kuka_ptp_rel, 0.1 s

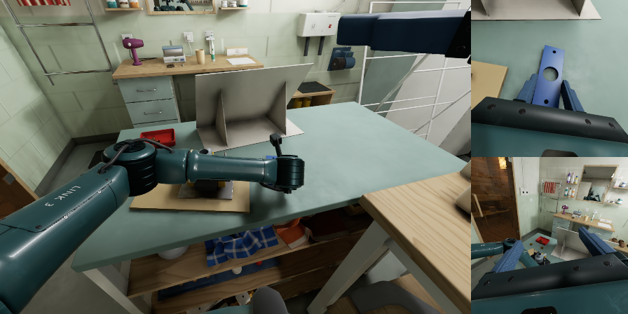R joints 68 31 -7 138 -107 84 13, 361 -93 438, 63 78 -7, 75 -58 32, 110. L joints 77 4 -95 83 -150 79 91, 577 -50 18, 73 3 -68, 5 -100 1, 47. Torso joints 357. Base. Camera 115 12 437, 77 11 -62, 14 -99 0

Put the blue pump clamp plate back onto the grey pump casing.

R: PTP_REL {A1 -0.03, A2 -0.02, A3 -0.05, A4 -0.05, A5 -0.05, A6 -0.03, A7 -0.05}
L: PTP_REL {A1 1.72, A2 1.09, A3 1.35, A4 1.72, A5 1.84, A6 -0.09, A7 -2.46}
L: GRIP(37.0)
